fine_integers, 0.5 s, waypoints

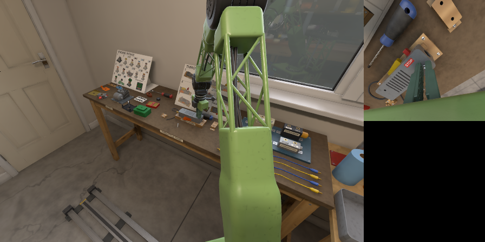R 786 -91 54, 0 0 -100, -97 -25 0, 7. Head -12 38. Camera 24 177 652, 77 -16 -61, -21 -98 0
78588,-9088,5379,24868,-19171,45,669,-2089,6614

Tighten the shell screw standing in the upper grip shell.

78657,-9061,5378,22091,-22279,-2,2179,-2114,6610
